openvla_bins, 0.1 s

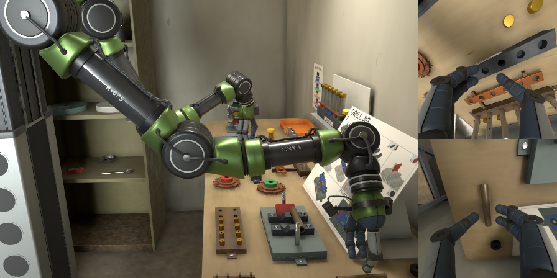R 314 244 786, 4 95 31, -3 -31 95, 29, tips 0 -24 145, 12 23 147, -12 22 147. L 153 4 1484, 4 97 24, 55 -22 81, 31, tips 0 25 145, 12 -24 147, -12 -23 146. Base. Camera 531, -4 -96 -29

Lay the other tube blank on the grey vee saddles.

128 128 128 128 128 128 58 128 128 128 128 128 128 128 128 128 126 124 147 128 120 126 62 128 128 128 128 128 128 128 128 128 128 128 128
